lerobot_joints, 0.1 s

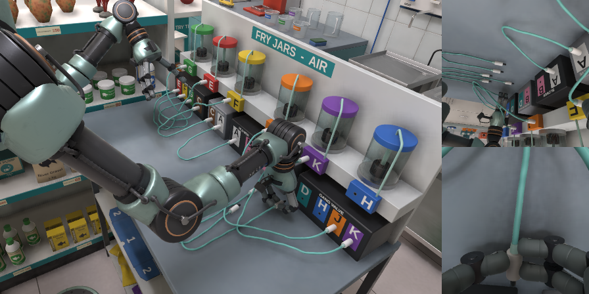R joints 27 20 74 16 -97 -89, 566 -402 874, 8 -6 -100, 13 99 -5, 6, tips 0 -13 129, 12 10 130, -12 10 130. L joints 32 -8 95 37 -113 -149, 558 38 1069, 9 -66 -75, 99 14 0, 126, tips 0 75 146, 12 -74 146, -12 -74 147. Torso joints 779. Base. Camera -28 -668 1516, 63 51 -59, 67 -74 7
{"right_j1.pos": 26.7, "right_j2.pos": 20.2, "right_j3.pos": 74.0, "right_j4.pos": 15.5, "right_j5.pos": -96.6, "right_j6.pos": -88.6, "right_grip.pos": 4, "right_thumb_x.pos": 0.0, "right_thumb_y.pos": -13.0, "right_thumb_z.pos": 128.6, "right_index_x.pos": 11.5, "right_index_y.pos": 9.5, "right_index_z.pos": 130.3, "right_middle_x.pos": -11.5, "right_middle_y.pos": 9.7, "right_middle_z.pos": 130.2, "left_j1.pos": 32.4, "left_j2.pos": -8.1, "left_j3.pos": 95.3, "left_j4.pos": 37.2, "left_j5.pos": -113.0, "left_j6.pos": -148.8, "left_grip.pos": 100, "left_thumb_x.pos": 0.0, "left_thumb_y.pos": 75.3, "left_thumb_z.pos": 145.5, "left_index_x.pos": 11.5, "left_index_y.pos": -73.8, "left_index_z.pos": 146.5, "left_middle_x.pos": -11.5, "left_middle_y.pos": -73.7, "left_middle_z.pos": 146.9, "t1.pos": 779.4, "forward.pos": 0.0, "left.pos": 0.0, "turn_left.pos": 0.0}

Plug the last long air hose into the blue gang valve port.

{"right_j1.pos": 28.4, "right_j2.pos": 23.0, "right_j3.pos": 71.1, "right_j4.pos": 13.5, "right_j5.pos": -96.6, "right_j6.pos": -90.3, "right_grip.pos": 0, "right_thumb_x.pos": 0.0, "right_thumb_y.pos": 3.0, "right_thumb_z.pos": 118.2, "right_index_x.pos": 11.5, "right_index_y.pos": -3.7, "right_index_z.pos": 121.6, "right_middle_x.pos": -11.5, "right_middle_y.pos": -4.0, "right_middle_z.pos": 122.6, "left_j1.pos": 32.4, "left_j2.pos": -8.1, "left_j3.pos": 95.2, "left_j4.pos": 37.2, "left_j5.pos": -113.0, "left_j6.pos": -148.8, "left_grip.pos": 100, "left_thumb_x.pos": 0.0, "left_thumb_y.pos": 75.6, "left_thumb_z.pos": 145.8, "left_index_x.pos": 11.5, "left_index_y.pos": -74.4, "left_index_z.pos": 146.8, "left_middle_x.pos": -11.5, "left_middle_y.pos": -74.0, "left_middle_z.pos": 146.8, "t1.pos": 779.4, "forward.pos": 0.0, "left.pos": 0.0, "turn_left.pos": 0.0}
